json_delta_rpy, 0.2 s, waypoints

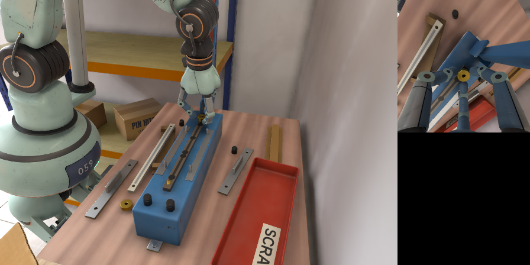R 372 107 104, -1 18 -98, 97 23 3, 28, tips 0 -22 146, 19 11 147, -19 11 147. Base. Camera 570 -490 453, -28 79 -54, 94 33 1

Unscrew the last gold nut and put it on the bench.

{"arm": {"position": {"x": 0.0, "y": 0.2, "z": -1.8}, "rotation": {"roll": -2.1, "pitch": -0.1, "yaw": 0.1}, "grip": 0.13, "thumb": {"thumb_x": 0.0, "thumb_y": 5.0, "thumb_z": 0.0}, "index": {"index_x": -4.0, "index_y": -3.0, "index_z": 0.0}, "middle": {"middle_x": 5.0, "middle_y": -3.0, "middle_z": 0.0}}}
